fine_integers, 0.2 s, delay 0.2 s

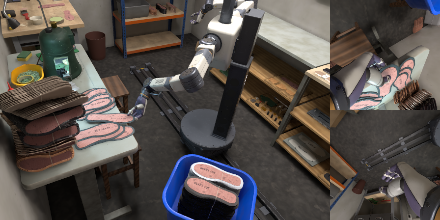R 456 -563 885, 92 -24 -31, -30 8 -95, 21, tips 15 28 124, 21 65 126, 4 65 126, -13 65 122, -27 67 109. L 312 680 758, 29 96 -2, 17 -3 98, 14, tips 15 -30 124, 21 -59 126, 4 -59 126, -13 -61 122, -28 -63 110. Base. Camera -275 1541 1706, 31 -69 -65, -89 -45 6
45611,-56296,88487,-12819,16480,-11968,2150,1486,2838,12433,2072,6491,12573,375,6485,12570,-1253,6547,12154,-2713,6747,10943,31193,68014,75794,5106,21268,21372,1381,1547,-3028,12449,2119,-5879,12575,429,-5939,12567,-1266,-6138,12167,-2755,-6252,10956,0,0,0

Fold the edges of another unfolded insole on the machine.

45622,-56308,88480,-12818,16483,-11967,2164,1481,2810,12387,2036,6553,12569,374,6475,12568,-1252,6517,12151,-2709,6763,10945,31251,68176,75772,5109,21277,21361,0,1454,-3814,12452,2121,-5108,12585,429,-5055,12576,-1268,-5327,12173,-2762,-5315,10961,7,-4,0
